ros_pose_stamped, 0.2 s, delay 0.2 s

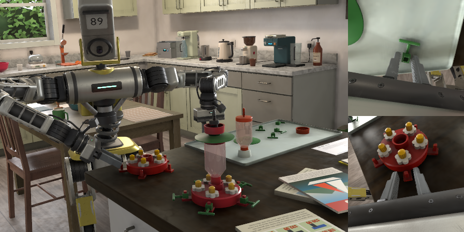R 423 -53 39, 17 81 -56, 98 -20 1, 31. L 267 354 21, 0 -1 -100, -8 -100 1, 25. Base. Camera 1742 -346 486, -91 34 -22, 36 93 -5
right_pose: {position: {x: 0.4235, y: -0.0526, z: 0.0391}, orientation: {x: -0.684, y: -0.560, z: -0.363, w: 0.293}}
right_gripper: {position: 0.0315}
left_pose: {position: {x: 0.2672, y: 0.3544, z: 0.0214}, orientation: {x: 0.999, y: -0.042, z: 0.000, w: 0.003}}
left_gripper: {position: 0.0248}
base: {forward: 0.0000, left: 0.0000, turn_left: 0.000}

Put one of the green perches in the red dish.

right_pose: {position: {x: 0.4253, y: -0.0424, z: 0.0319}, orientation: {x: -0.685, y: -0.560, z: -0.363, w: 0.293}}
left_pose: {position: {x: 0.2672, y: 0.3547, z: 0.0194}, orientation: {x: 0.999, y: -0.042, z: 0.001, w: 0.003}}
